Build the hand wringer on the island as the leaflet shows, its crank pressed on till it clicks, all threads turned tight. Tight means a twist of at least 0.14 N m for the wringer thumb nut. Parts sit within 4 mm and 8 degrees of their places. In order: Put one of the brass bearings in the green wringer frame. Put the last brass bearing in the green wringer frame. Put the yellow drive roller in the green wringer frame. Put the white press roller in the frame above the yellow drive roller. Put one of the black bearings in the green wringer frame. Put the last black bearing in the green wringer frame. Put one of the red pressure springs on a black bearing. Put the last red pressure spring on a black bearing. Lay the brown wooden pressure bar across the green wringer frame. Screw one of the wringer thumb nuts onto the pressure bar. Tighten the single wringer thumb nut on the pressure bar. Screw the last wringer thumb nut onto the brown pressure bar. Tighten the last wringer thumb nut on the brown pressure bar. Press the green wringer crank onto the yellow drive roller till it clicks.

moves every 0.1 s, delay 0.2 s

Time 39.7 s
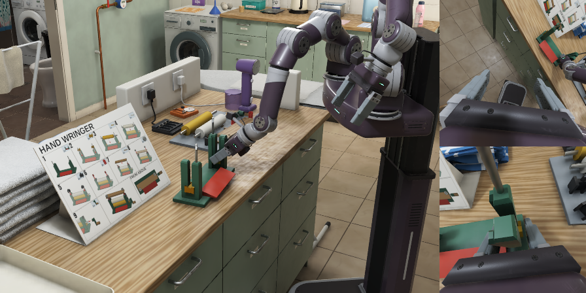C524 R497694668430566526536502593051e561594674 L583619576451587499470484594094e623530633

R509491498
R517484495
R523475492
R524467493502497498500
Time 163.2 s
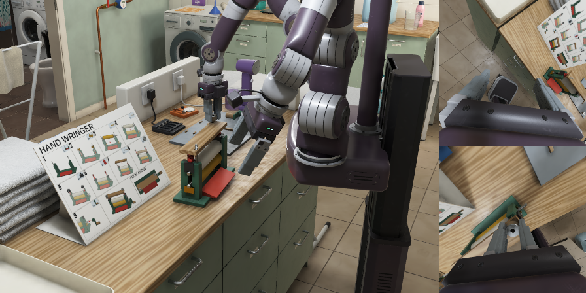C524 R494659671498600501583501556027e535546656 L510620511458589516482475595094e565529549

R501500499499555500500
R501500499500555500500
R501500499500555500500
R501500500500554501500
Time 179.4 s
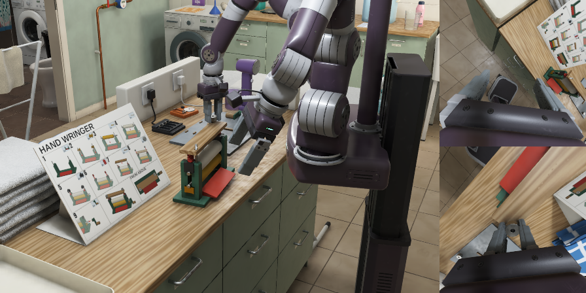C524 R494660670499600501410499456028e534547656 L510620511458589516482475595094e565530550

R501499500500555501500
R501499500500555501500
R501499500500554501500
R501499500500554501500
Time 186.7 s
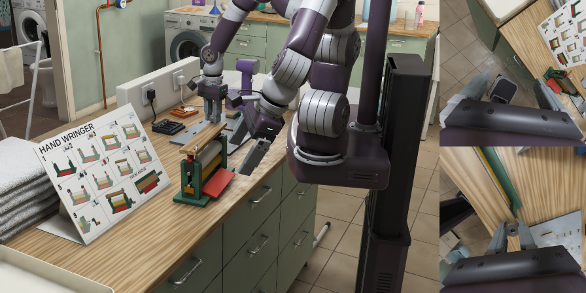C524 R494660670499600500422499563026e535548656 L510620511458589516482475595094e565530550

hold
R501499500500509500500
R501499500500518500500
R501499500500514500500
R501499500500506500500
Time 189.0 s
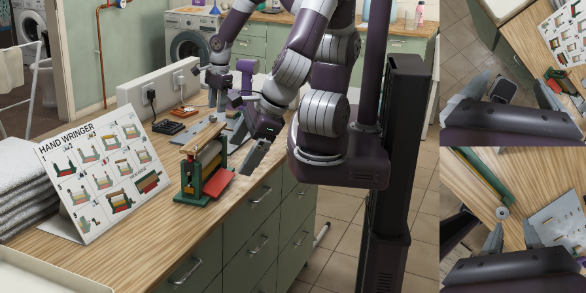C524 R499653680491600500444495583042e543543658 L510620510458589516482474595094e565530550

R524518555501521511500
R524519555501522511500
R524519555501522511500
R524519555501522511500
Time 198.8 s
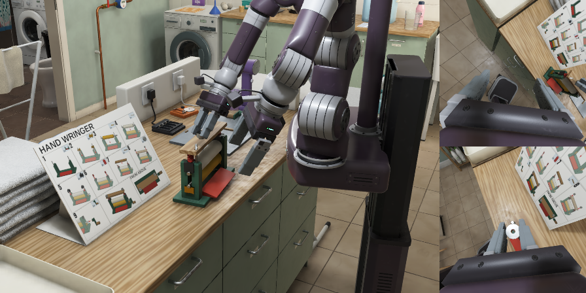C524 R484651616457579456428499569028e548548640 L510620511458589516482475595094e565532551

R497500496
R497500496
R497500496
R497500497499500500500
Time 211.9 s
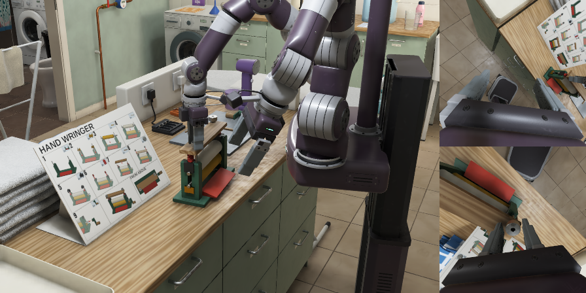C524 R482658613499600500545500410040e529551625 L510620510458589516482474595094e565532551

R501499501500446500500
R501499501500446500500
R501499500500445500500
R501499501499446500500
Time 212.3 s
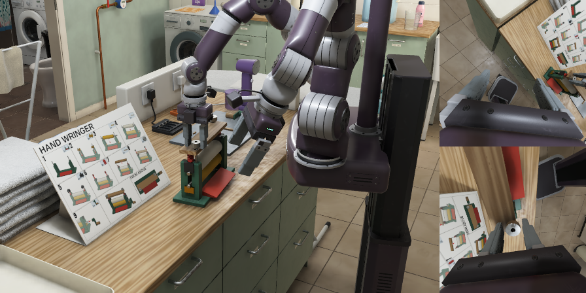C524 R482658613500600500596500471040e529551625 L510620510458589516482474595094e565532551

R501499501499446500500
R501500501500446500500
R501500500500446500500
R501499500500446499500
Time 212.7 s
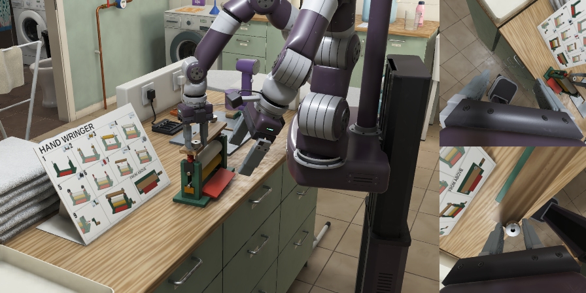C524 R482658613499600500586500551040e529551625 L510620510458589516482474595094e565532551

R501499501500451500500
R501499501500462500500
R501499501500476500500
hold
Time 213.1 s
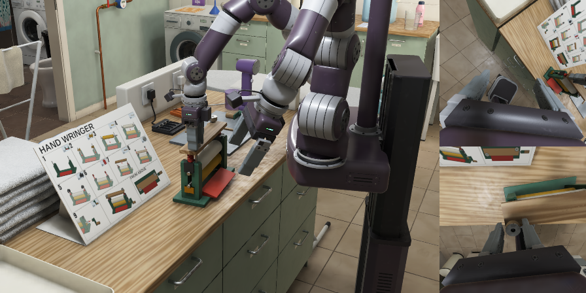C524 R482658613499600501525500597040e529551625 L510620510458589516482474595094e565532551

hold
hold
hold
hold
hold
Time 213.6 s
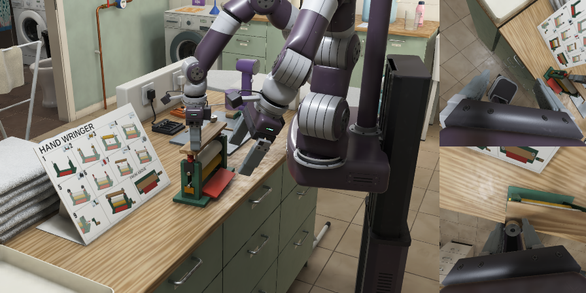C524 R482658613499600501504499600040e529551625 L510620510458589516482474595094e565532551

hold
R501499501500500500460
hold
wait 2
R501500502500506500500
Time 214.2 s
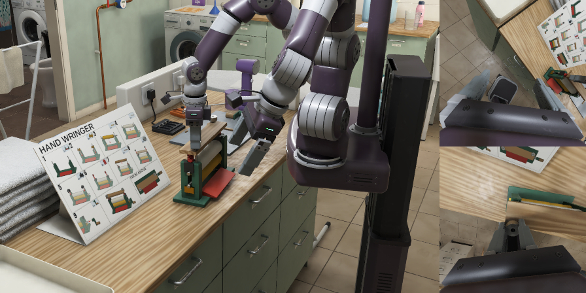C524 R482658613499600501504499600026e529551625 L510620510458589516482474595094e565532551

R501500502500516500500
R501500502500530500500
R501500502500544500500
R501500501500552501500
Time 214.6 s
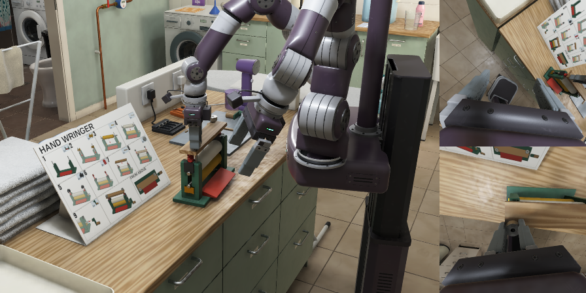C524 R482658613499600500521500598026e529551625 L510620510458589516482474595094e565532551

R501500501500554501500
R501500501500554500500
R501500501501554500500
R501500501501555501500
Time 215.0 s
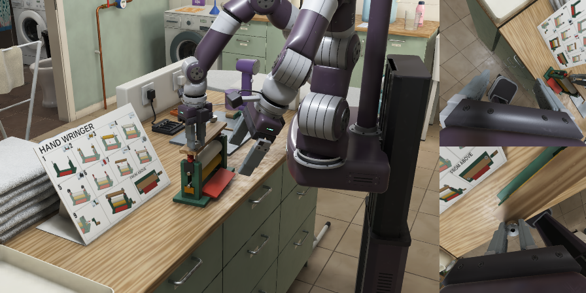C524 R482658613500600500583500556026e529551625 L510620510458589516482474595094e565532551

R501500501501554501500
R501500501501554500500
R501500501500554501500
R501500501501554501500
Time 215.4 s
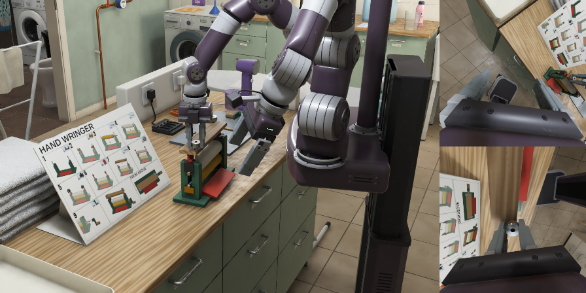C524 R483658613500600500597500478026e529551625 L510620510458589516482474595094e565532551

R500500501501554500500
R500500501500555501500
R500500501501555501500
R500500502501555501500
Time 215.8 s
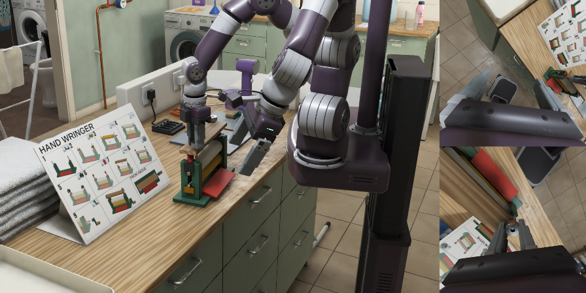C524 R483658613500600500550500414026e529551625 L510620510458589516482474595094e565532551

R500500502501554501500
R500500502501554501500
R500500502501554501500
R500500502501554501500
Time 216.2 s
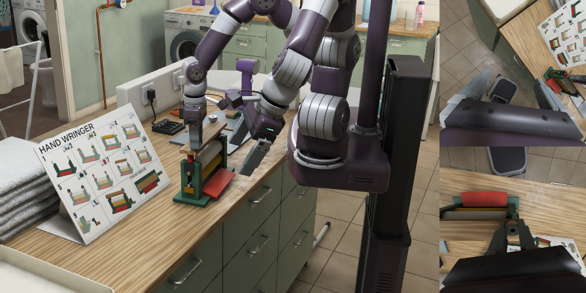C524 R483658613500600500471500404026e529551626 L510620510458589516482474595094e565532551

R500500502502554501500
R500500502502554501500
R500500502501554500500
R501500502501555500500
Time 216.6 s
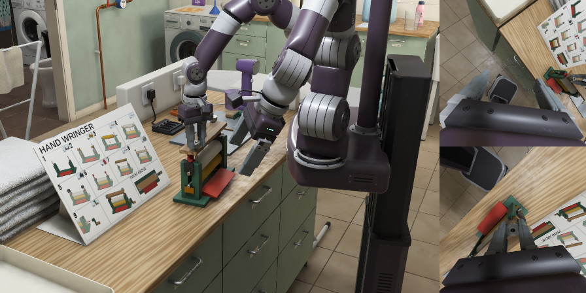C524 R483658613500600500410500456026e529552626 L510620510458589516482474595094e566532551

R501500502501555501500e497497499 Le500500500
R501500502501554500500
R501500502501554500500
R501500502501548501500
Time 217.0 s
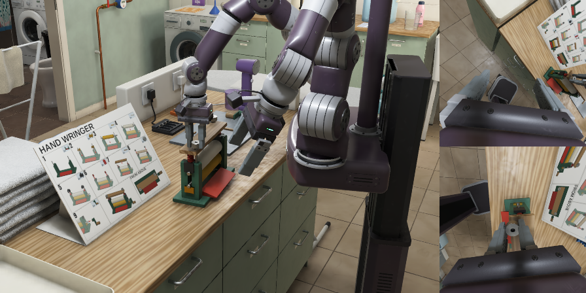C524 R483658613500600500407500536026e529551625 L510620510458589516482474595094e565532551

R501500502501537500500
R501500502501524500514
hold
R501499502501502500500
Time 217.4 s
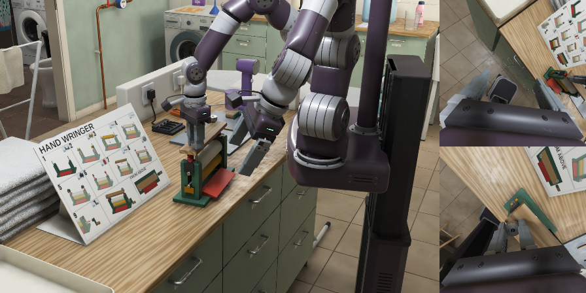C524 R482658613500600499447500584027e529551625 L510620510458589516482474595094e565532551

R501499501
R501499500500494500500
R501499500500483500500
R501499501500469500500
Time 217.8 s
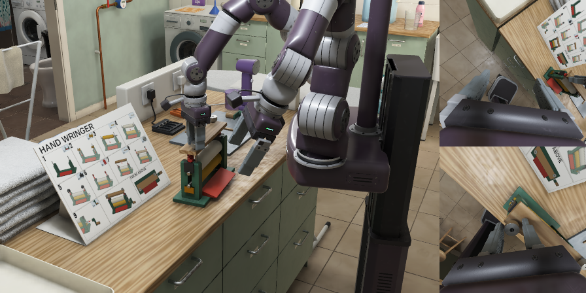C524 R483659613500600500450500587040e529551625 L510620510458589516482475595094e566532551

R501500501500455500500
R501500501499448500500
R501499501499446500500
R501499501500446500500
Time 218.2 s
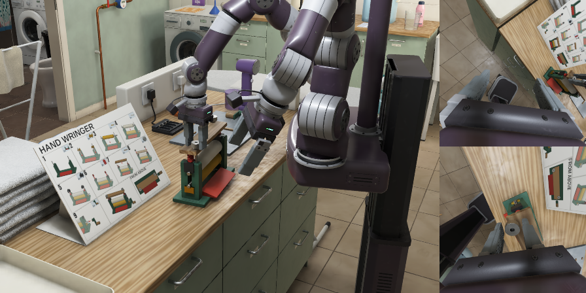C524 R483659613500600501413499549040e529551625 L510620510458589516482474595094e565532551

R501499500500446499500
R501499500500446499500
R501500501500446499500
R501499501499445499500
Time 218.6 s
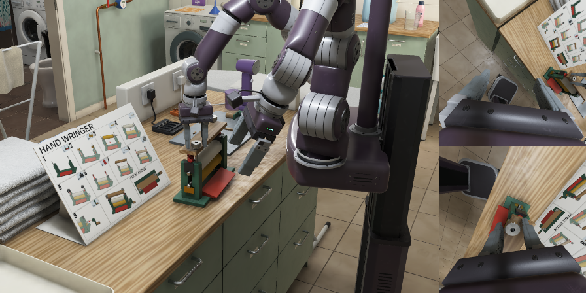C524 R483658613500600501405500470040e529551625 L510620510458589516482474595094e565532551

R501499501499445500500
R501499501500446500500
R501499501500446500500
R501499500500446499500
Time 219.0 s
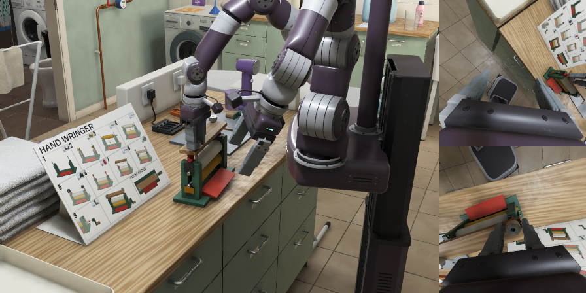C524 R483659613499600500457500410040e529551625 L510620510458589516482474595094e565532551

R501500501500445499500
R501500501500445499500
R501499501500446500500
R501499500499446500500
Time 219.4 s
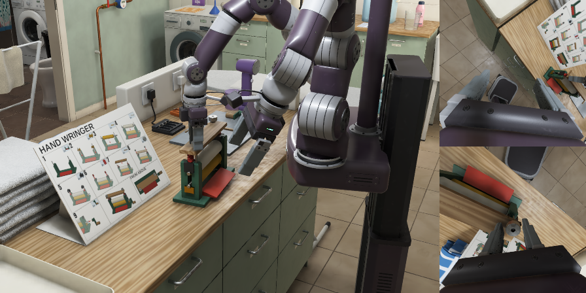C524 R483659613500600501537501407040e529551625 L510620510458589516482474595094e565532551

R501499500499446499500
R501499501500446500500
R501500501500446500500
R501500501500445500500
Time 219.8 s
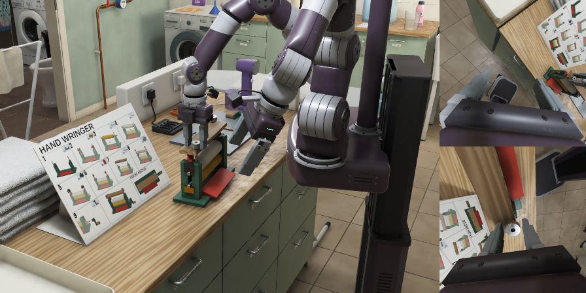C524 R482658613500600500593500464040e529551625 L510620510458589516482474595094e565532551

R501499501500446500500
R501499501500446500500
R501499500500445499500
R501499500500446499500
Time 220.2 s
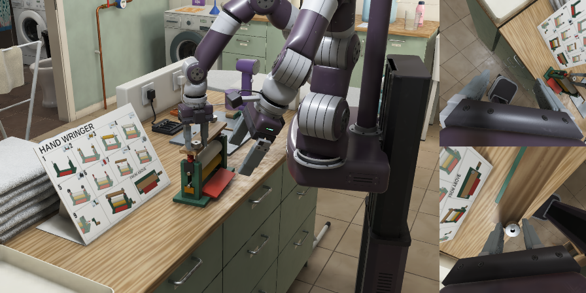C524 R483659613499600500590500543040e529551625 L510620510458589516482474595094e565532551

R501500501499446500500
R501499501499452500500
R501499501500463500500
R501499501500476500500
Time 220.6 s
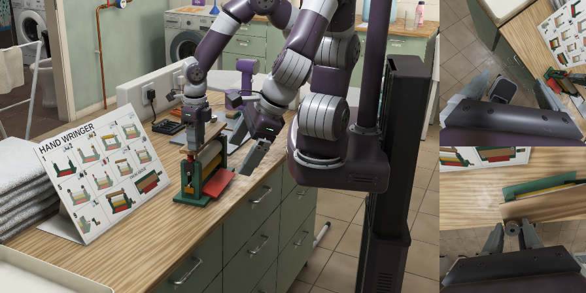C524 R483659613500600500531500595040e529551625 L510620510458589516482474595094e565532551

hold
R500499501500498500500
hold
hold
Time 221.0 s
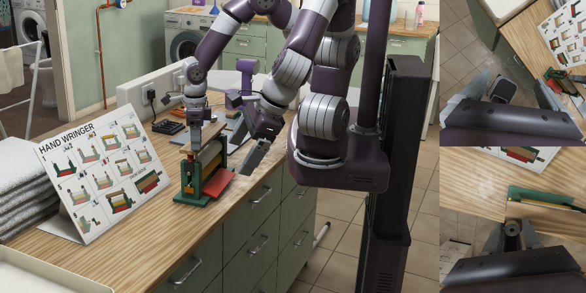C524 R483659613500600501502499600040e529551625 L510620510458589516482474595094e565532551

R501499500
R501499499500500500460
hold
hold
hold
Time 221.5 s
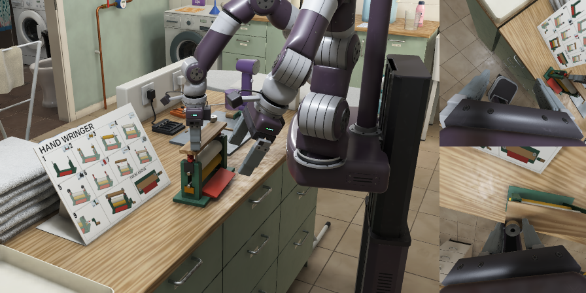C524 R482658613500600501502499600028e529551625 L510620510458589516482474595094e565532551

R501500500500502500500
R501500500500512501500
R501500500500524501500
R501500500500538500500
R501500500500548500500
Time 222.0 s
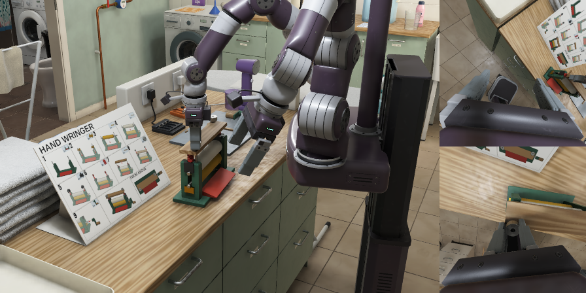C524 R482658613499600501509499600028e529551625 L510620511458589516482475595094e565532551

R501500500500554501500
R501500500500555501500
R501500500500554500500
R501500500500554500500
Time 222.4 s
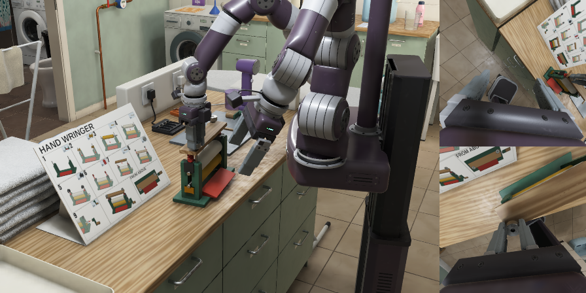C524 R482659613499600500569500572028e529551625 L510620511458589516482475595094e565532551

R501500500500555500500
R500500500500555500500
R500500500500554501500
R500500500501555501500
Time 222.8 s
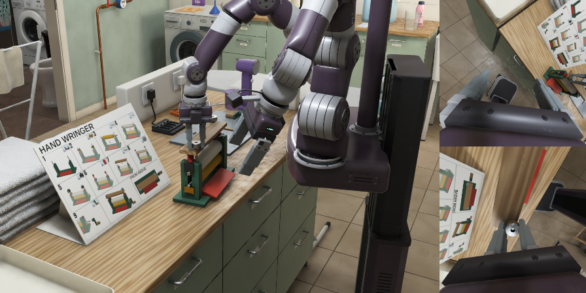C524 R483659613500600500600500498028e529552625 L510620511458589516482475595094e565532551

R500500500500555500500
R500500500500554501500
R500500500500554501500
R500500500500555501500
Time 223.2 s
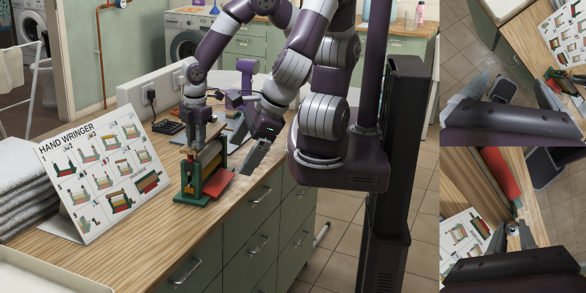C524 R483659613500600500567500425027e529552625 L510620510458589516482474595094e565532551

R500500501500555501500e497497499 Le500500500
R501500501500554501500
R501500500500554501500
R501500500501555501500
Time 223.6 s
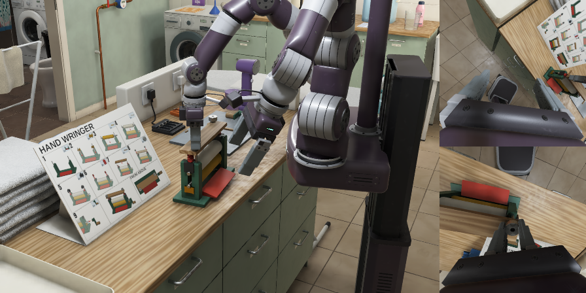C524 R482659613500600500491500400026e529551625 L510620510458589516482475595094e565532551

R501500500501555501500
R501500500501554501500
R501500500501554501500
R501500500501555501500
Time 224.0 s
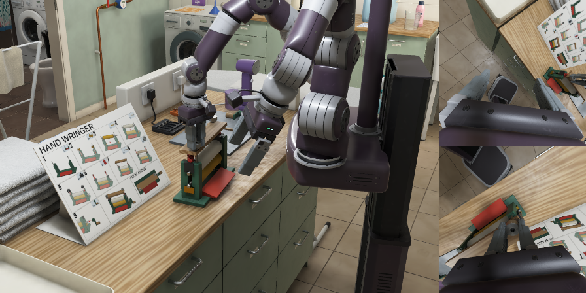C524 R482659613500600500421500439026e528551625 L510620511458589516482475595094e565532551

R500500500501555501500
R500500500501555501500
R500500500501554501500
R500500500501552501500
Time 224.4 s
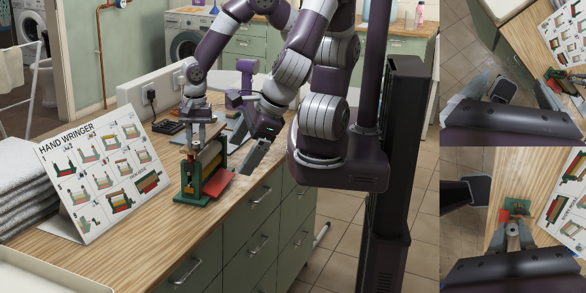C524 R483659613500600500401500517026e528551625 L510620511458589516482475595094e565532551

R500500500501543501500
R500500500501531501514
R500500500501517501500
hold
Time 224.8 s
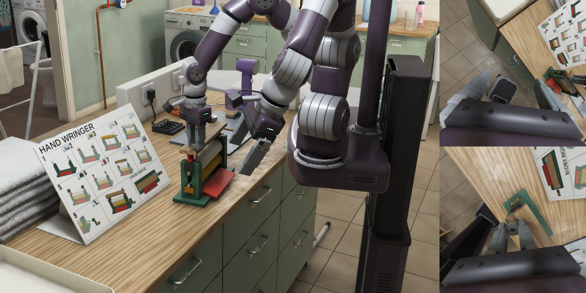C524 R483659613500600500439500579026e528551625 L510620511458589516482475595094e565532551

hold
R501499501500498500500
R501499501500489500500
R501499501500476500500
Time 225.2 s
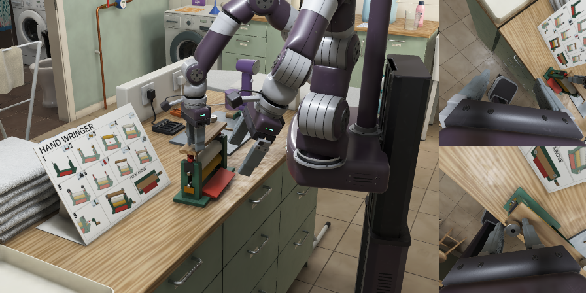C524 R482659613500600501452499587040e529551625 L510620510458589516482474595094e565532551

R501499501499462500500
R501499501499451500500
R501499501500447500500
R501499500500446499500
